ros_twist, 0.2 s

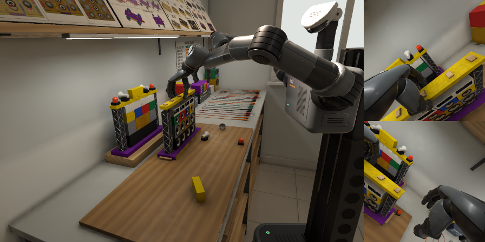R 523 -317 297, 0 1 -100, 95 -31 0, 54, tips 17 12 124, 27 82 125, 6 82 125, -16 82 121. L 635 -98 261, -1 -1 -100, -94 35 1, 31, tips 17 -22 123, 26 -69 124, 6 -69 124, -15 -69 121. Base. Camera 544 947 508, 8 -94 -34, -100 -6 -5

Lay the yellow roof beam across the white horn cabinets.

right_twist: {linear: {x: 0.000, y: 0.000, z: 0.000}, angular: {x: 0.00, y: 0.00, z: 0.00}}
right_gripper: {position: 0.054}
right_thumb: {thumb_x: 0.000, thumb_y: 0.000, thumb_z: 0.000}
right_index: {index_x: 0.000, index_y: 0.000, index_z: 0.000}
right_middle: {middle_x: 0.000, middle_y: 0.000, middle_z: 0.000}
right_ring: {ring_x: 0.000, ring_y: 0.000, ring_z: 0.000}
left_twist: {linear: {x: -0.003, y: -0.005, z: -0.019}, angular: {x: 0.00, y: 0.00, z: -0.02}}
left_gripper: {position: 0.016}
left_thumb: {thumb_x: 0.000, thumb_y: 0.000, thumb_z: 0.000}
left_index: {index_x: 0.000, index_y: 0.000, index_z: 0.000}
left_middle: {middle_x: 0.000, middle_y: 0.000, middle_z: 0.000}
left_ring: {ring_x: 0.000, ring_y: 0.000, ring_z: 0.000}
cmd_vel: {linear: {x: 0.000, y: 0.000}, angular: {z: 0.00}}
